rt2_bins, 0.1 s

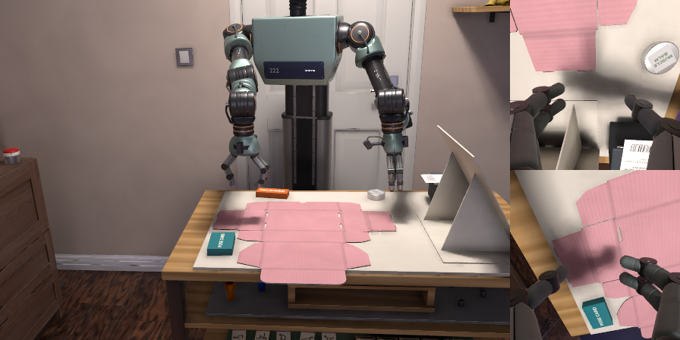R 647 -16 117, 0 0 -100, 0 100 0, 63, tips 0 -42 142, 12 38 139, -12 38 139. L 506 397 106, 5 10 -99, -99 -12 -6, 78, tips 0 48 146, 12 -47 147, -12 -47 147. Base. Camera 1874 435 592, -90 -31 -32, -31 95 -3

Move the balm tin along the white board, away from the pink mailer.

0 128 128 128 128 128 128 135 128 126 125 128 132 128 128 132 128 119 124 127 130 128 104 78 128 128 128 128 128 128 128 128 128 128 128 128
